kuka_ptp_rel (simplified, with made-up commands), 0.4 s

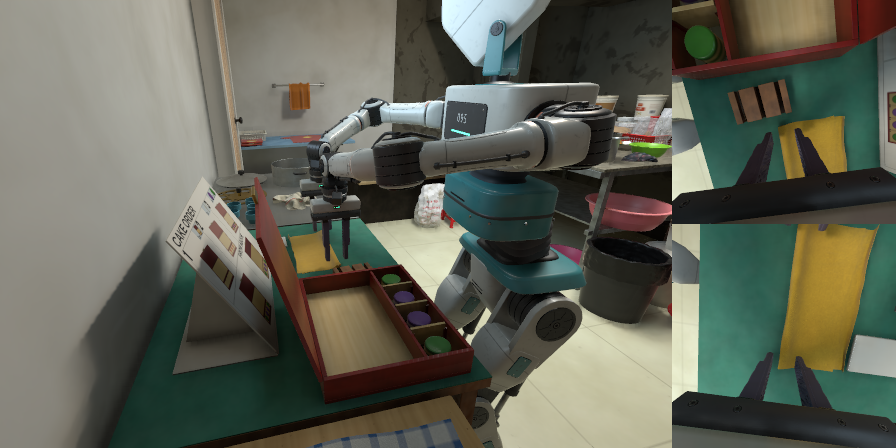R joints 92 51 -110 96 89 -72 -51, 473 -281 814, -1 0 -100, 99 12 -1, 40. L joints 84 0 -100 75 -93 79 -7, 446 -60 816, 0 0 -100, 99 12 0, 40. Torso joints 344. Base. Camera 524 790 1260, -8 -92 -38, -99 10 -2

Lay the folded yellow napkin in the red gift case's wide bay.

R: PTP_REL {A1 -2.35, A2 -0.53, A3 -0.40, A4 -1.41, A5 -1.26, A6 2.08, A7 -0.37}
L: PTP_REL {A1 -2.14, A2 -0.49, A3 -1.44, A4 -1.37, A5 -1.44, A6 -1.91, A7 -0.37}
